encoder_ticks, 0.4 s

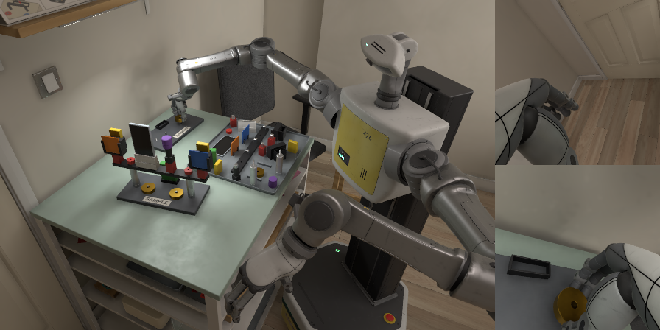R joints 40 95 -49 77 -118 74 -98, 522 -735 56, -1 -1 -100, 17 -99 1, 41, tips 14 22 134, 26 79 135, 6 78 135, -11 46 60. L joints 66 86 -48 126 72 -76 60, 604 338 233, 0 0 -100, -100 0 0, 104, tips 9 10 133, 25 -112 135, 6 -113 135, -11 -113 131. Torso joints 625. Base. Camera 783 703 872, -30 -73 -61, -92 38 0
2505,3133,1485,2928,711,2885,936,41,14,22,134,26,79,135,6,78,135,-11,46,60,2794,3025,1499,3486,2871,1181,2728,104,9,10,133,25,-112,135,6,-113,135,-11,-113,131,625,0,0,2048

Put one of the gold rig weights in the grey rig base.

2501,3127,1482,2925,705,2879,942,26,15,52,125,24,63,131,7,63,130,-11,46,60,2794,3026,1499,3486,2871,1182,2728,104,9,10,133,25,-112,135,6,-113,135,-11,-113,131,625,0,0,2048
